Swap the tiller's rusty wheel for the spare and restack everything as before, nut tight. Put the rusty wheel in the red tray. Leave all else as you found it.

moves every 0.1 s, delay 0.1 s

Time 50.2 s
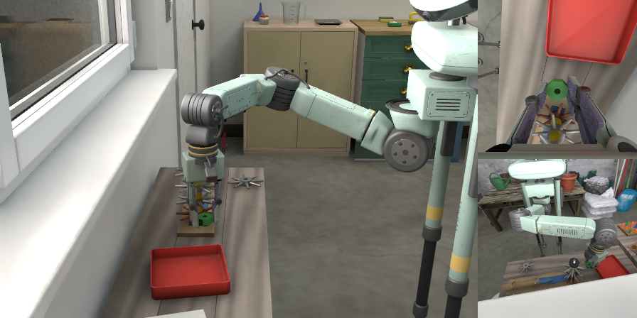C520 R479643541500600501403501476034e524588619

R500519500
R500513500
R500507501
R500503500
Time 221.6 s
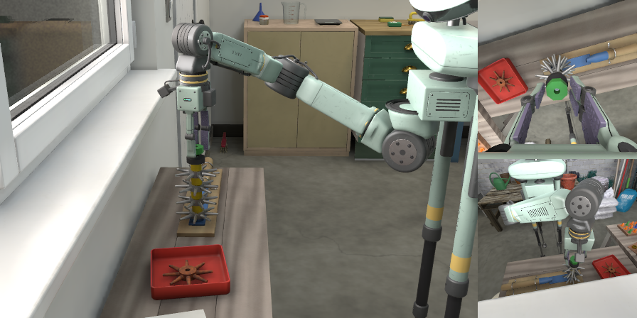C520 R473608567500600500529500596044e531581628

R500501500500446500500
R500500500500445500500
R500500499500446500500e502497500
R500500500500445500500
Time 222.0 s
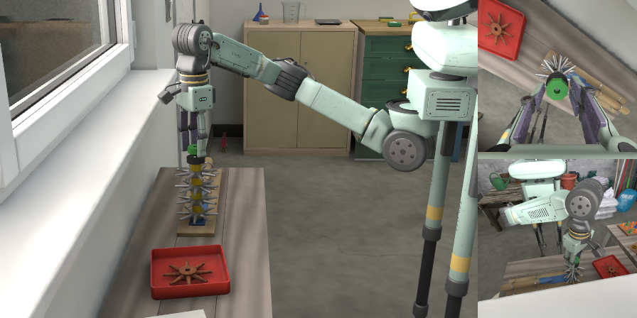C520 R473608567500600500440500580044e530583628

R501499501500445500500
R500501500500445500500e501498501
R499500499500445500500
R500499500500446500500
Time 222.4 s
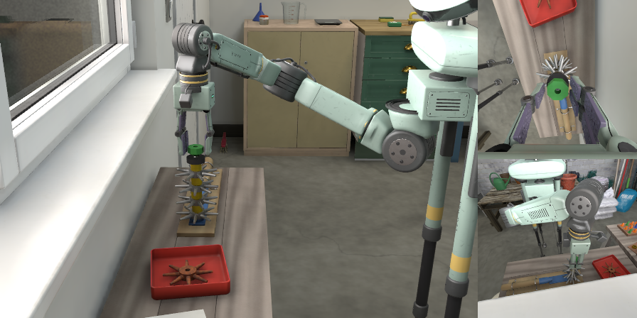C520 R473608567500600500400500509044e530582628

R500501500500446500500e502498501
R500500500500446500500
R500499500500445500500
R500501500500446500500e500500501
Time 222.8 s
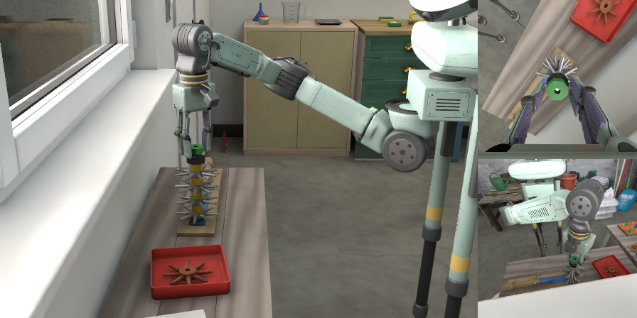C520 R473608567500600500426500433045e530582628

R500501500500445500500e504494502
R500499500500445500500
R500499500500446500500
R500500500500453500500
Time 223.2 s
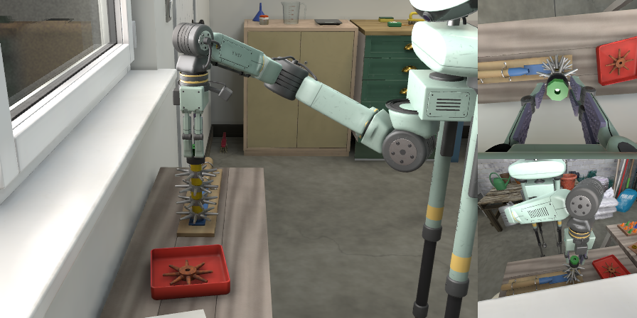C520 R473608567500600500499500400044e530582628

R500500500500462500500
R500500500500477500500
hold
hold
